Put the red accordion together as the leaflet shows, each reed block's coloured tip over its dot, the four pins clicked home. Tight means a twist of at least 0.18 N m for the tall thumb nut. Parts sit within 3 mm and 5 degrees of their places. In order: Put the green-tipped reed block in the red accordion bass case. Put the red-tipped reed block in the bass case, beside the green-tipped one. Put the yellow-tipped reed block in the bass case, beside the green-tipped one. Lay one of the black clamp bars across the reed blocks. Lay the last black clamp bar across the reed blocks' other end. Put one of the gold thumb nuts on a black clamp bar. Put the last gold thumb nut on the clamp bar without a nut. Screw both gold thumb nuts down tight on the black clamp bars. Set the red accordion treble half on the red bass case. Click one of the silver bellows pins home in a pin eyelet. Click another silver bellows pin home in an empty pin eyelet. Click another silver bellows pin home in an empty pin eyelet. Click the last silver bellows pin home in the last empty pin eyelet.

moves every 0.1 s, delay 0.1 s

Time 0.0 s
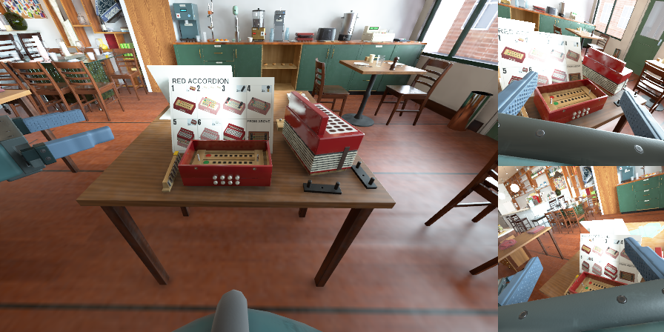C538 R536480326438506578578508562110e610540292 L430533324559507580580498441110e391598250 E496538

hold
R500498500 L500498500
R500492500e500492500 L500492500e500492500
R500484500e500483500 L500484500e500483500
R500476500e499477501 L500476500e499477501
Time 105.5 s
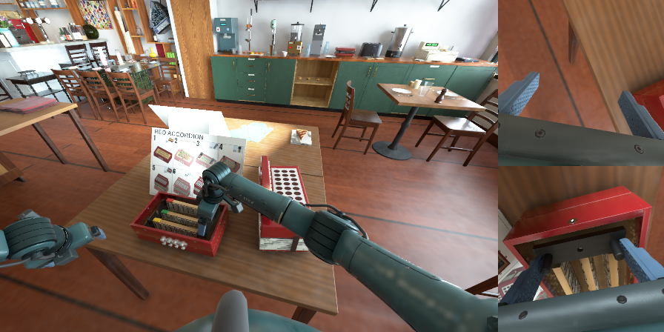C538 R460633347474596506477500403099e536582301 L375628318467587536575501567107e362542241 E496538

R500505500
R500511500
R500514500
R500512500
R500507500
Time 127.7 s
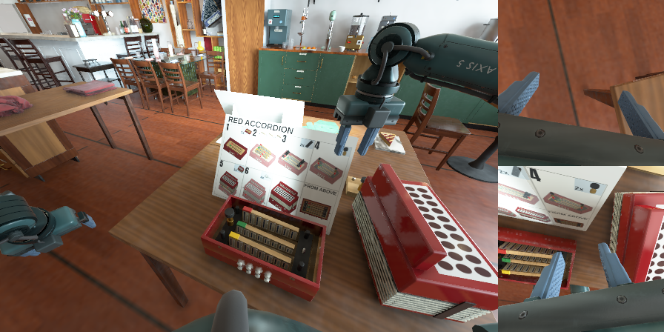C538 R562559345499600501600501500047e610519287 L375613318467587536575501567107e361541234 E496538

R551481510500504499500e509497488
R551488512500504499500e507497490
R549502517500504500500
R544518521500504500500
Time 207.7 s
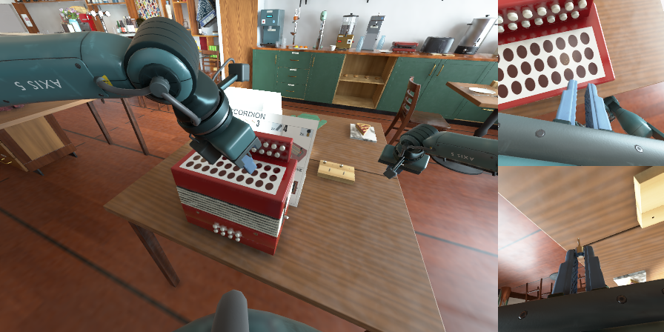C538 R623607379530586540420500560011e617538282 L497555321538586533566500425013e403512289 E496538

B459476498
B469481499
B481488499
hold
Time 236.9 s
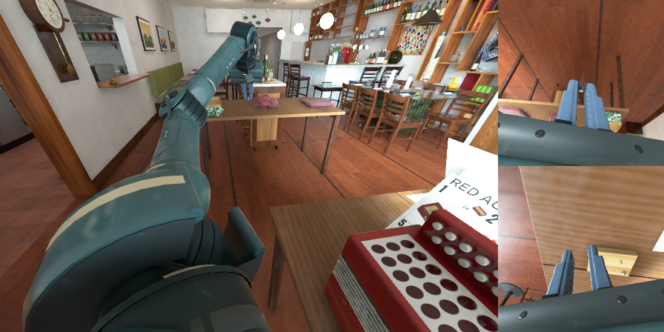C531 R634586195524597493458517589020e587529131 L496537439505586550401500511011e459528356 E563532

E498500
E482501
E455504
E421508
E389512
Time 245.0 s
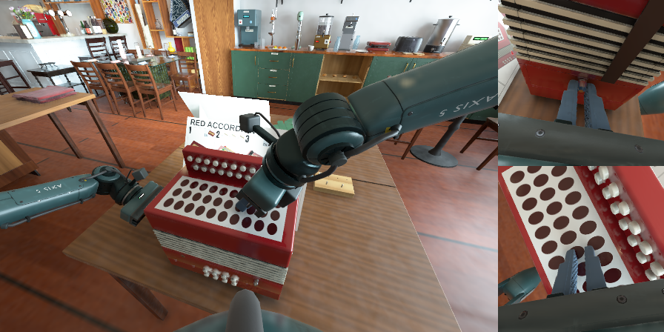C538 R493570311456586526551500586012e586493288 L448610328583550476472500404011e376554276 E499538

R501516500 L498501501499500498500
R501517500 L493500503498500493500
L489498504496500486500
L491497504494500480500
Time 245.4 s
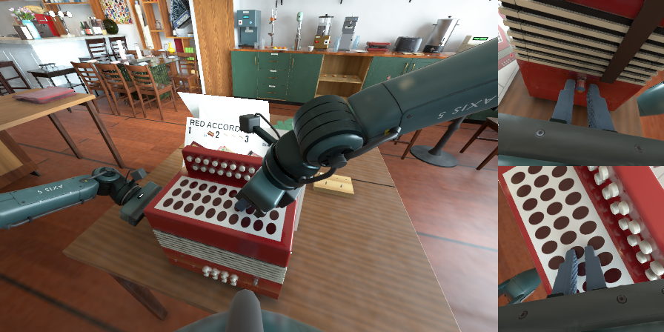C538 R493570311455585527551500586012e586493289 L446609328586544475472500404018e377557277 E499538

L497496503493500478482
R501517500 L500497501495500485500
L501499500
L504500500
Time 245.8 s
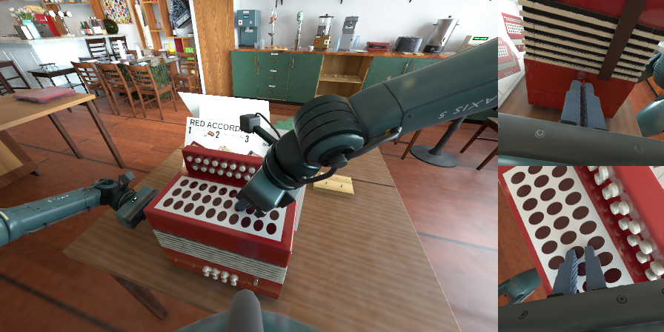C538 R493570311455585527551500586012e586493288 L444608328594520473472500404000e380563278 E499538

L506501500
L506501500
L507501499
L509501498
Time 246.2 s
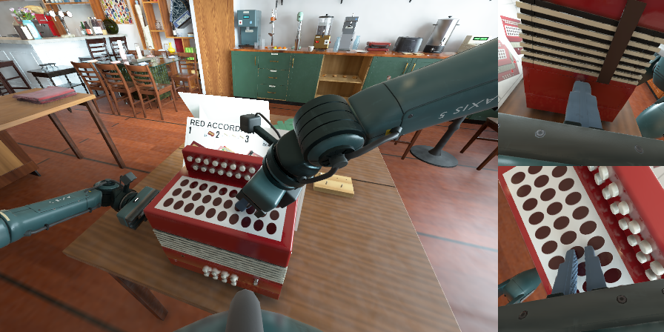C538 R493570311456585527551500586012e586493288 L446608328594520473472500404000e380563278 E499538

L512501498
L515501497
L516501496
hold
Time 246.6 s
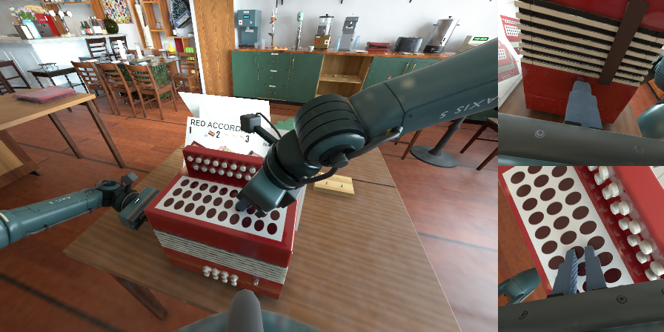C538 R493570311456586527551499586012e587493288 L447608328594521474473500404000e379563277 E499538

hold
R500505500 L509501498501502504500
R501492499 L504503500503501509500
R506479498 L496504502504500514500
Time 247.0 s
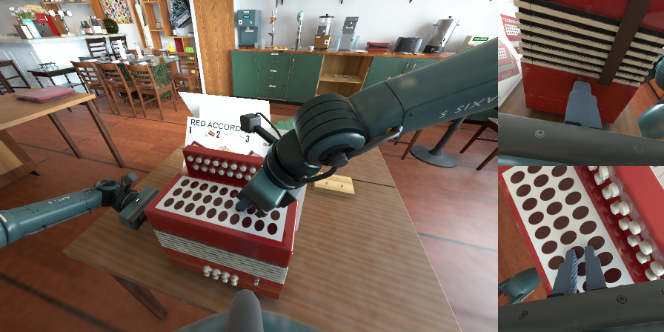C538 R494569310457587526551500586012e587493288 L447608327593525473472500404000e379561276 E499538

R514469496 L489505504505500517500
R528469492 L485504505504500516500
R540473488 L487503504503500512500e496485499
R548477488500497499500 L493502502502500507500
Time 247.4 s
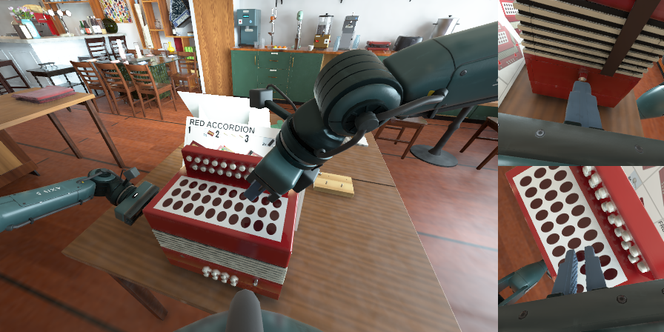C538 R502557308457587526551500586012e600495278 L443610329585546475472499404000e376555276 E499538

R551482493499494497500
R550495504497487492500e531526480
R546509515496479488500e517523495 L500500500
R540520524496475486500e505517508
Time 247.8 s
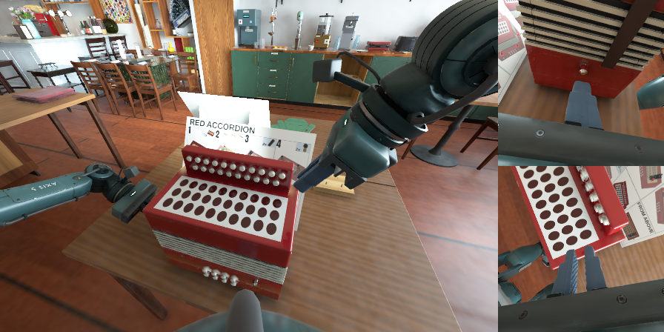C538 R522552307461590518539498592012e614506270 L441610329583550476472500404000e376554276 E499538

R535526529496473486514e496512517
R532527530498473485500e491507520
R531527530499475485500e490506520
R527523526501478488500e491504516
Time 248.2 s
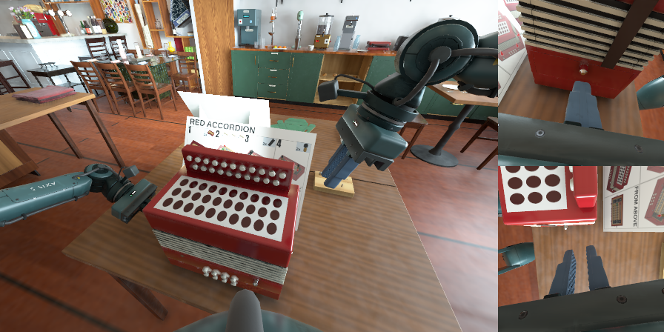C538 R537562319476597502501499600025e612510277 L441609329583550476472500404000e376553276 E499538

R523519522501482490500
R521517521502483490500
R522518523503482490500
R526521527505479489500
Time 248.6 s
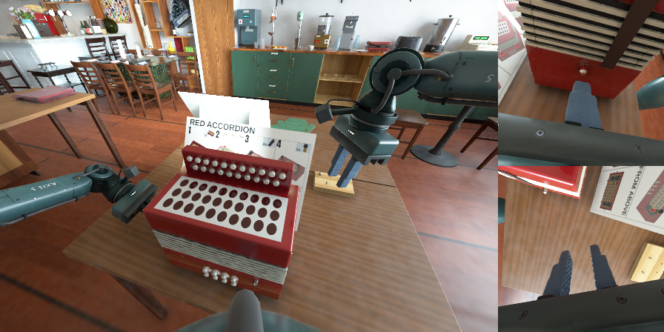C538 R547570329491600499473499596026e609512282 L441610329583550476472500404000e376554276 E499538

R529523530506476488500
R527521529506477489500
R523519526506480490500
R520517523506482492500
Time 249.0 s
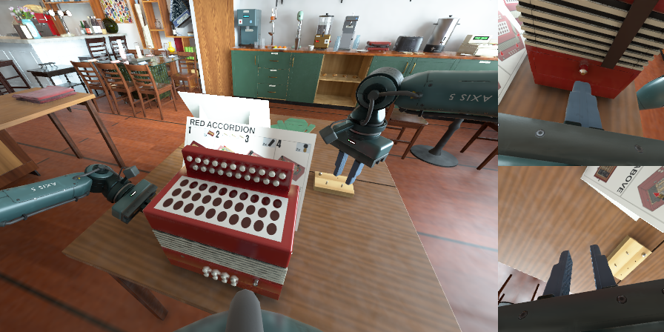C538 R558579341507600506444499583026e607515285 L441610329583550476472500404000e376554276 E499538

R519516523506483493500
R523518527508481493500e502506500
R527522533510477492500
R528523535512474492500
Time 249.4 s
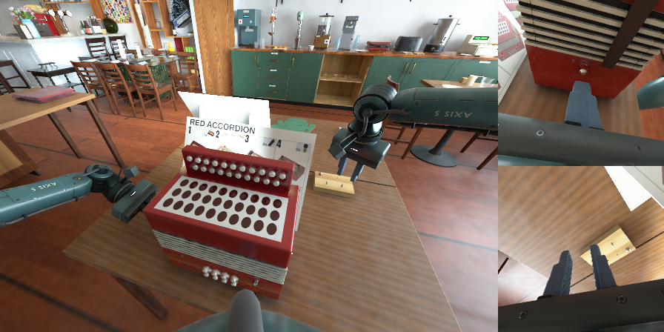C538 R567587352514597520423498564026e608518286 L441610329583550476472500404000e376554276 E499538

R527524537513474492500
R523526540513475494500
R517528544512477495500
R505529545509483496500
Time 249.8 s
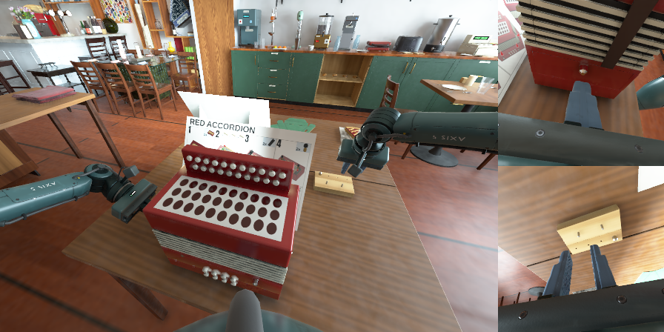C538 R578597369512590541405499531026e610526287 L441609329583550476472500404000e376554276 E499538

R493529546506490498500e474516529
R483527545503495499500
R480525543
R481521535
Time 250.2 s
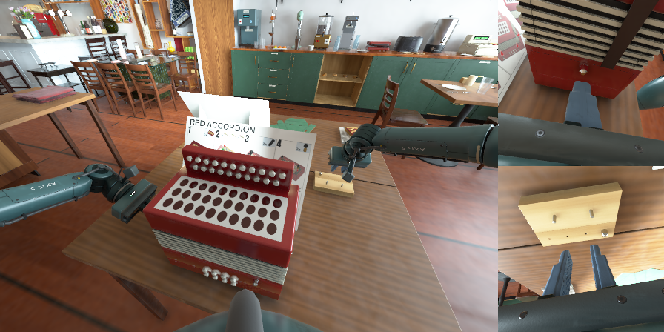C538 R575609388509587549401501517026e597534299 L441610329583550476472500404000e376554276 E499538

R485516525
R491508514
R496502505
hold
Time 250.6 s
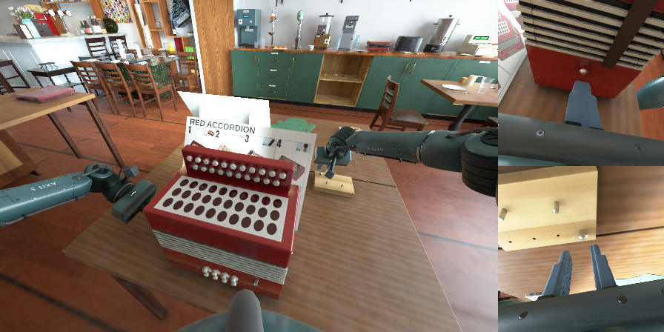C538 R570615397509587549401501517026e589539304 L441610329583550476472500404000e376554276 E499538

hold
R498505499
R496509498500500501496
R496511498
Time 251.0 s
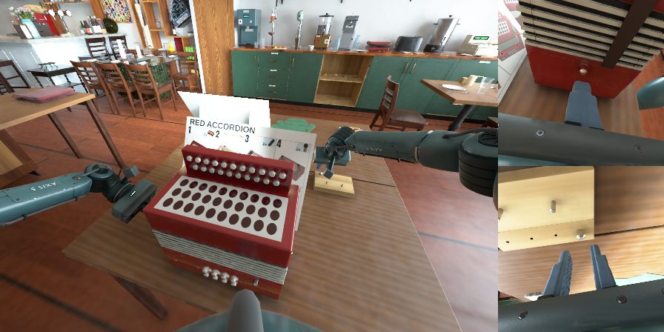C538 R569616396509587549402500517026e589540304 L441610329583550476472500404000e376554276 E499538

R499510499
R500510499
R500509500
R499506500
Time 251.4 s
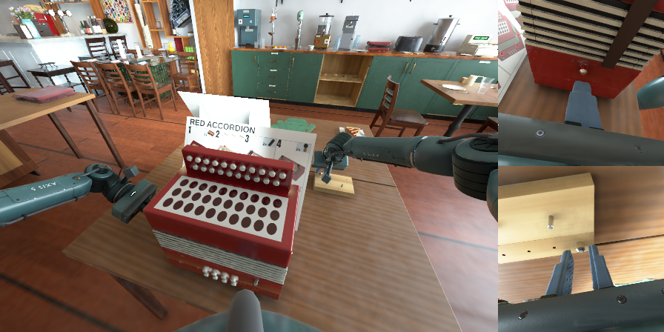C538 R569620396508587549401500517022e588542305 L441610329583550476472500404000e376554276 E499538

hold
hold
hold
hold
R499501500500500500478
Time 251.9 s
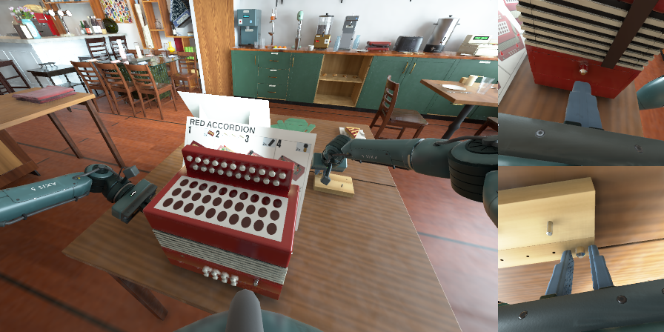C538 R569621396508587549401500517022e588543305 L441610329583550476472500404000e376554276 E499538

hold
hold
hold
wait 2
R500490500
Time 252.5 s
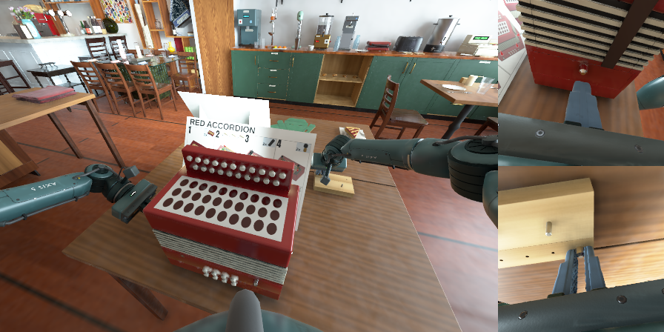C538 R568621396508587549401500517011e588543305 L441610329583550476472500404000e376554276 E499538

R500479500
R500468501
R504466499
R520472494
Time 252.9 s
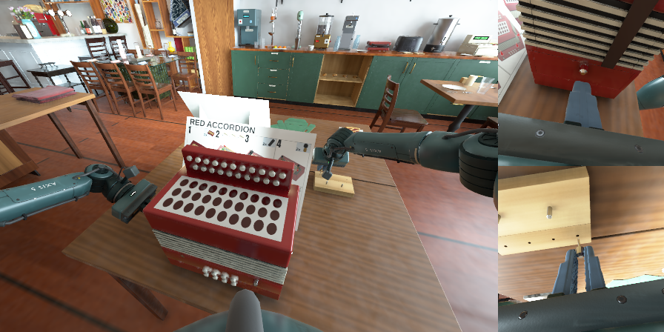C538 R568612396508587549401500517011e591536303 L441610329583550476472500404000e376554276 E499538

R537482489
R550493485
R552499484e530498477
R552502484e527499476
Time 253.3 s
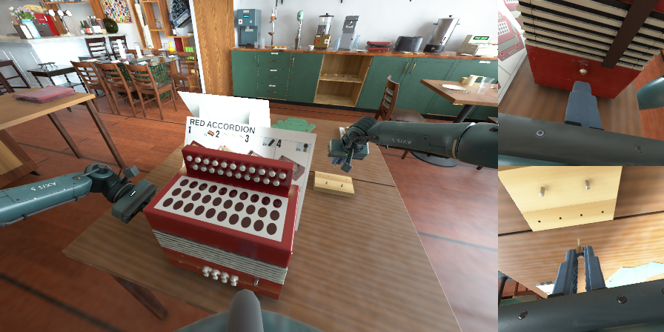C538 R585605391508587549401500517011e603534295 L441610329583550476472500404000e376554276 E499538

R550502485e523500478
R542502487e518502482
R531501490
R516501495
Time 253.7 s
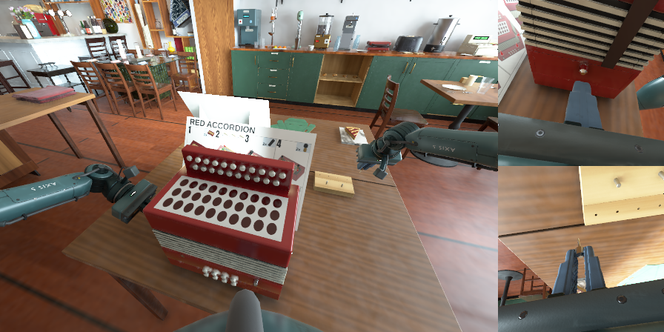C538 R604606385508587549401500517011e611534287 L441610329583550476472500404000e376554276 E499538

hold
R500500500
hold
hold
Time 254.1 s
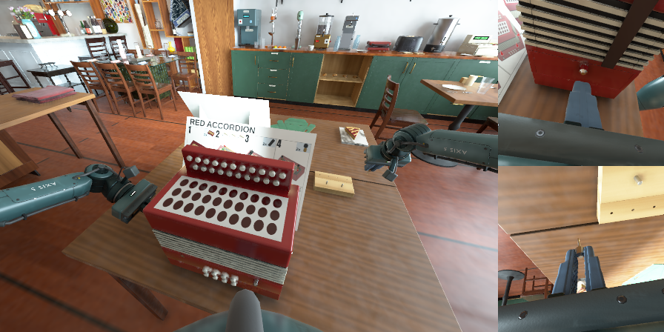C538 R607606384509587549401500517011e612535286 L441610329583550476472500404000e376554276 E499538

B497503500
B492508500
B486515500
B480521500
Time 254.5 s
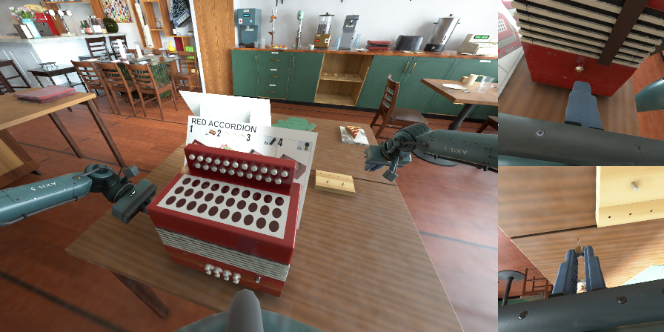C538 R607606384508587549401500517011e611535286 L441610329583550475472500404000e376554276 E499538

B475526500
B471529500
B468532500
B466535500
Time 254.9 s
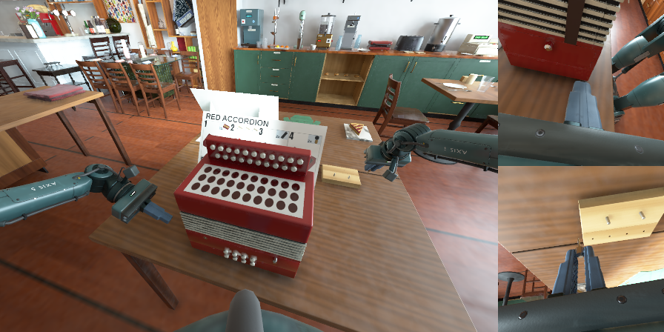C538 R607606384509587549401500517011e611535286 L441610329583550476472500404000e376554276 E499538

B464537501
B464536501
B466535500
B468533500
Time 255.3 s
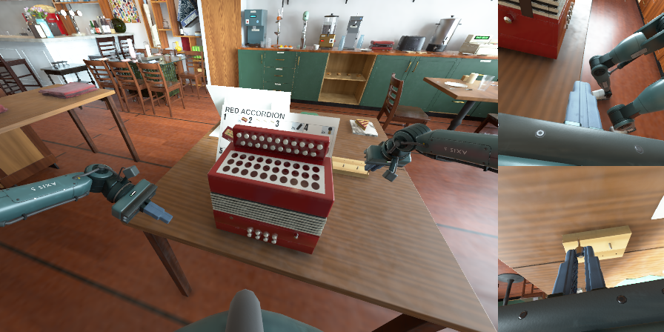C538 R607606384509586549401500517011e612535287 L441610329583550476472500404000e376554276 E499538

B471530500
B475526500
B480521500
B485516500
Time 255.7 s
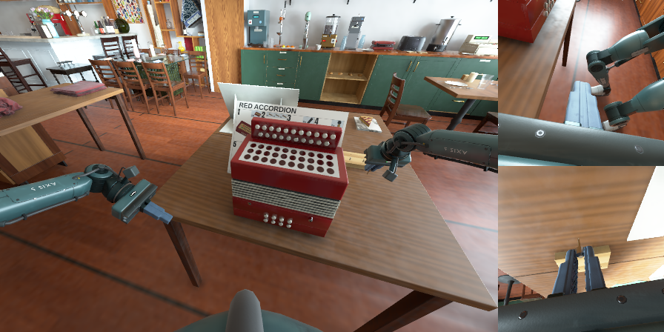C538 R607606384509586549401500517011e612535287 L441610329583550476472500404000e376554276 E499538

B490510500
hold
hold
hold
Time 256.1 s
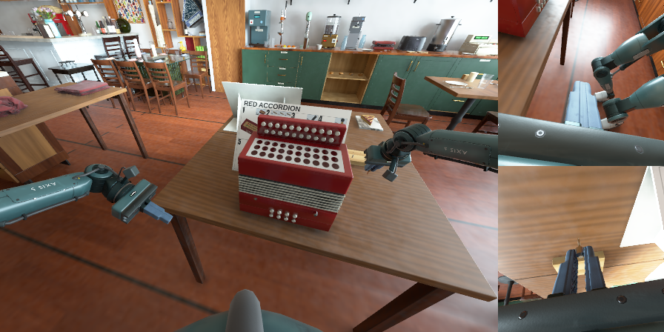C538 R607606384509587549401500517011e612535287 L441610329583550476472500404000e376554276 E499538

hold
hold
hold
hold
R496497488 L509491498500496502512
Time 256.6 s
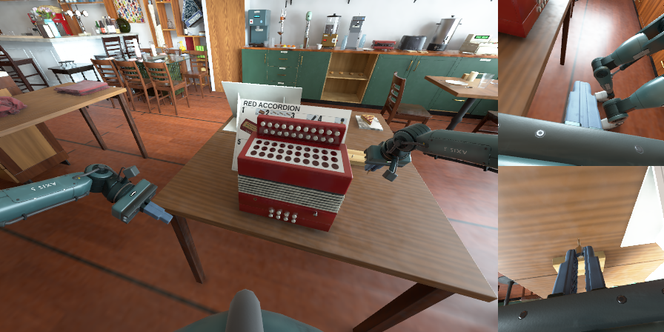C538 R607606384509587549401500517011e612535286 L441610329583550476472500404000e376554276 E499538

R492493474 L518481496501491504500
R489488460 L527470493501486507500
R485488452 L533465493501483508500
R484487449e524502458 L537463496501481509500
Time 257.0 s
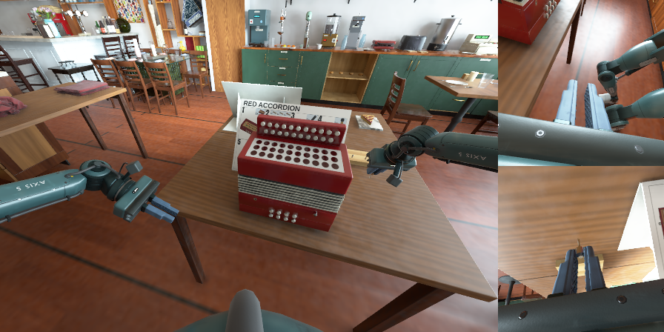C538 R603603372509586550401500517011e620531274 L450601327582556488487499401012e371547269 E499538

R484486448e521507458 L537465500500481508500
R482486449499502501500 L533470503500483507500
R480488449498504501500 L529475505499486506500
R477490450496508502500 L530476508498486506500e514473521
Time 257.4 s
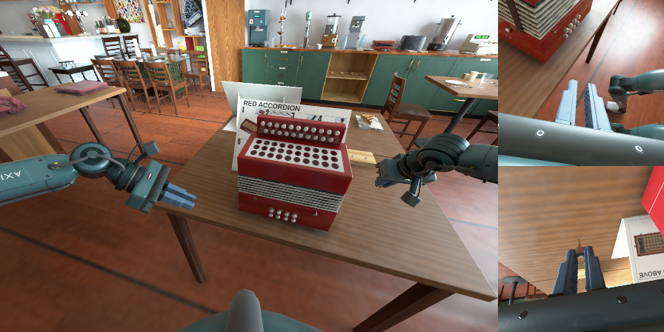C538 R595597350509587549402499519011e628534257 L465586328575565509512500401012e371538271 E499538

R473492451494512504500 L534474513498484507500e520466527
R469494453491518505500 L538472517498483508500
R465496456489523506500 L540473521497482508500
R463498461488526507500 L540475525497482507500
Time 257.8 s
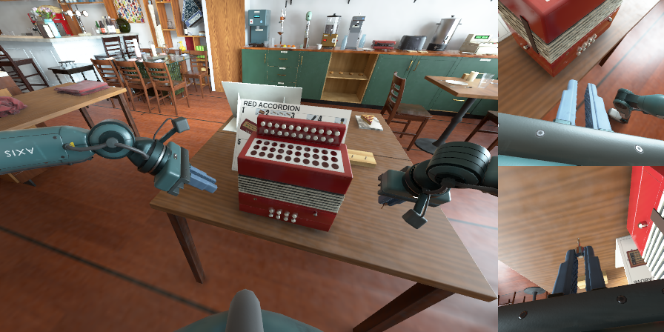C538 R584594330513591539408496539011e628534256 L480575334564573523534500406012e383523284 E499538

R462500464488527508500 L540476528497482506500
R462501467488527508500 L540477530496483506500
R462501470489527509500e487487527 L539478531496484506500e558470523
R462501473491528510500 L539480532496484506500
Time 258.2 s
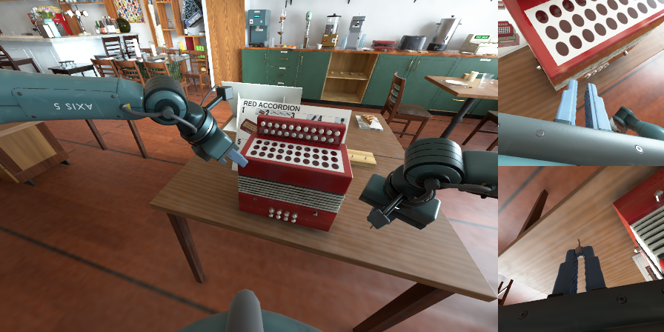C538 R568594315514597518430496572011e623529267 L497565346550580533556499417012e406509296 E499538

R462501476492528511500 L538483533496485505500
R463502480494527513500 L537489533496486504500
R464502485495527514500 L533496530497488504500
R464503489496528514500 L521510519499492503500
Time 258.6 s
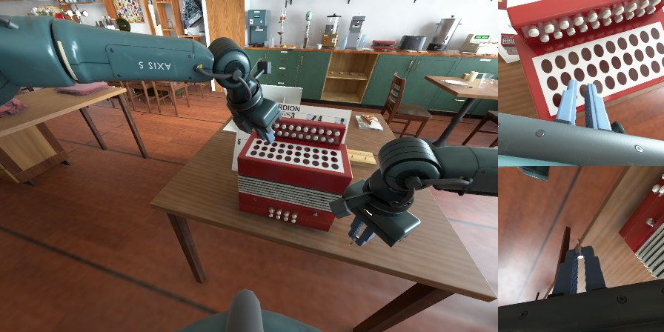C538 R552594305501600505465496593011e620528274 L513559359536586537572499431012e431506302 E499538

R464503493497528514500e493499510 L508521507
R464503500499527513500 L499517502
R465503506500527513500 L499506500
R466504511502528514500
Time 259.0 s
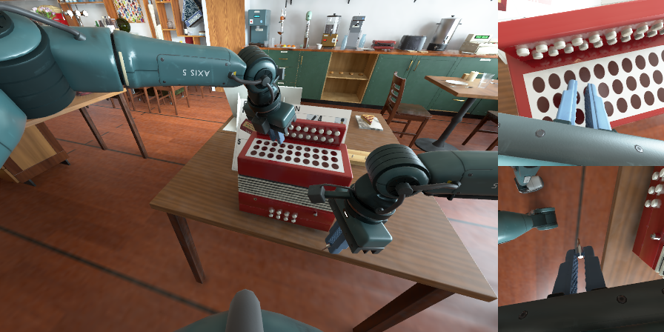C538 R537595303483599504505497600011e616528279 L517565363532587538575501434012e435508304 E499538

R466504515503528514500
R466505518505527513500
R467505521506527512500
R468505521508528511500
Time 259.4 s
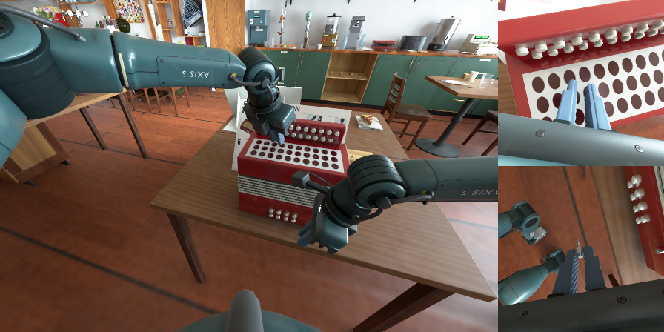C538 R523597310469593519544497590011e611531287 L517565363533587538575501434012e434508304 E499538

R468506520509528511500
R470506517510527510500e469516528
R474507514510528509500
R479507509511528508500
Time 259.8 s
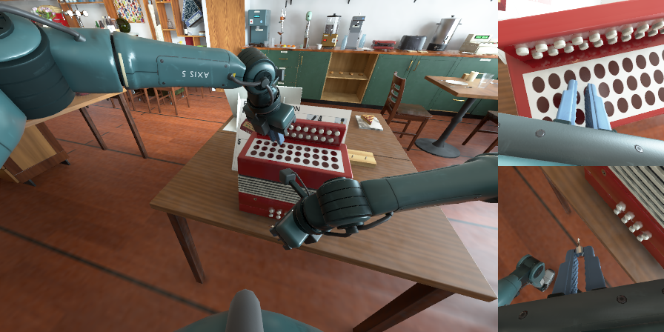C538 R509600317468584543576496565011e598538299 L517565363533587538575501434012e434508304 E499538

R485507506512528507500e458524524
R492507506513528506500e458521521
R496508510514528504500e456525517
R494510519513528503500e450520515
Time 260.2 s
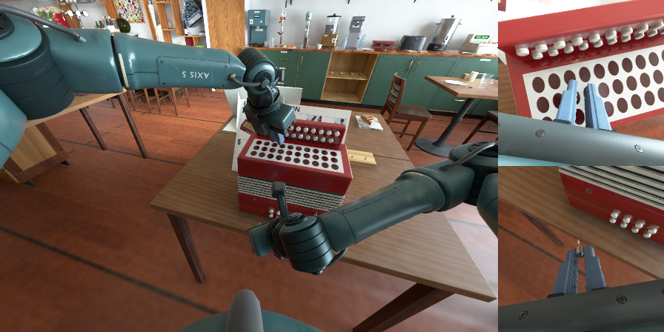C538 R504603321483572567596496529011e581549307 L517565363533587538575501434012e434508304 E499538

R489509526513527502500e443504515
R487508529513526501500e441496512
R488507527512524501500e446495507
R491506521510520501500e455498502
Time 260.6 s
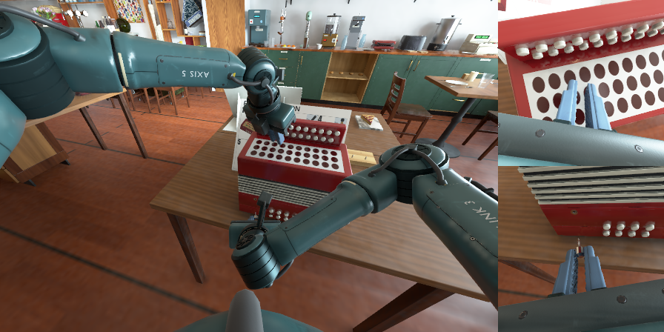C538 R499607331510557581599497489011e557549312 L517565363533587538575501434012e434508304 E499538

R494504514507514501500e468497500 L500500500
R497503507504507501500e484497500
R499500502501502500500
hold
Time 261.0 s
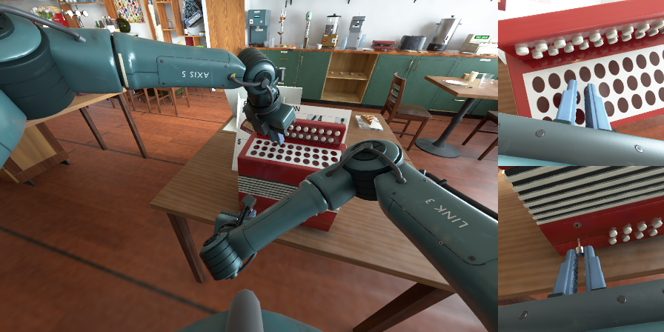C538 R497609337524550583596500472011e548548312 L517565363533587538575501434012e434508304 E499538

R500500500
hold
R502501504
R503500507e502492501
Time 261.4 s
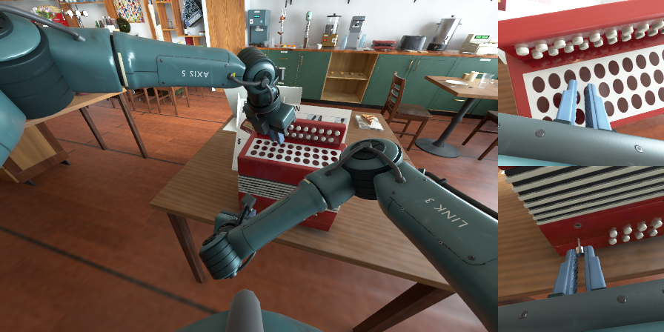C538 R497609337524551583596500472011e549548312 L517565363533587538575501434012e434508304 E499538

R504500509501499500500e500488501
R503500508e500488501
R502500507e501490501
R501500506e497491500
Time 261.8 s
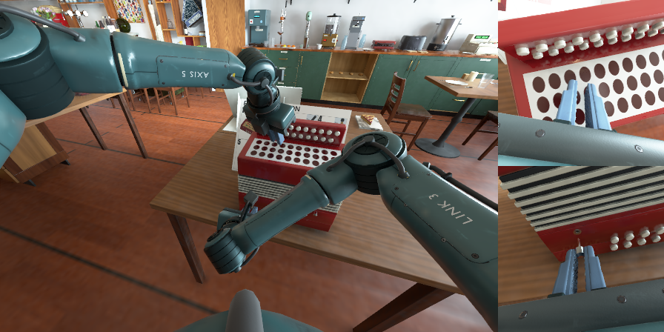C538 R498609340523550584596500473011e548544312 L517565363533587538575501434012e434508304 E499538

R501500505e496491500
R501500504500500501500e497492500
R502500504e499495500 L500501500499500500500
R502499505
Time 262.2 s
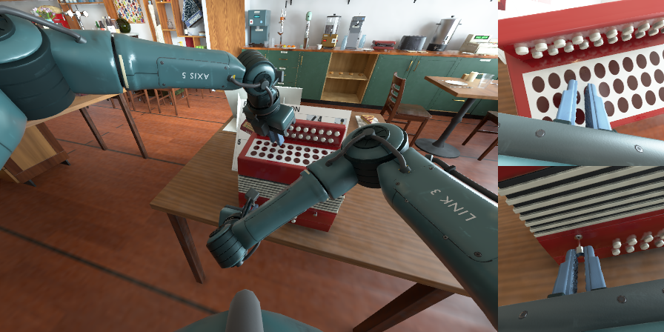C538 R499609342523550583596501473011e548541312 L517565363533587538575500434012e434508304 E499538

hold
hold
hold
R501500504 L500504500
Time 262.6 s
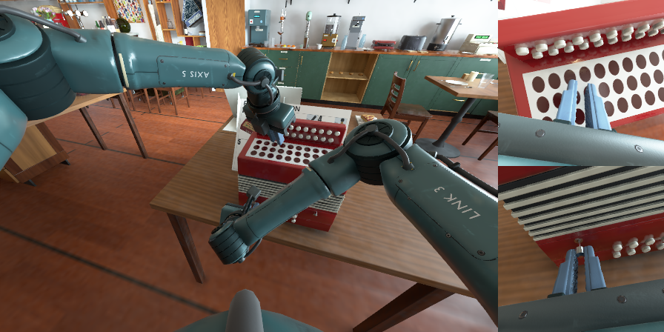C538 R499609343523550583596501473011e548540313 L517565363533587537575500434012e434508304 E499538

R502500507 L500509500
R503500509 L500512500
R503500511 L500512500
R503500511 L500512501
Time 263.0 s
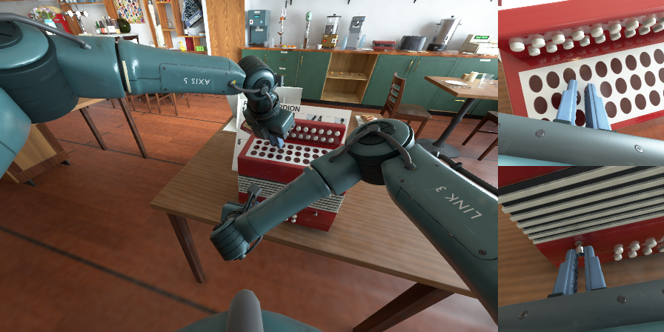C538 R500609345523551583596501473011e549540313 L517569362533587537575500434012e434510305 E499538

R503499510 L500511501
L500508501
hold
hold
R501500505 L499511501
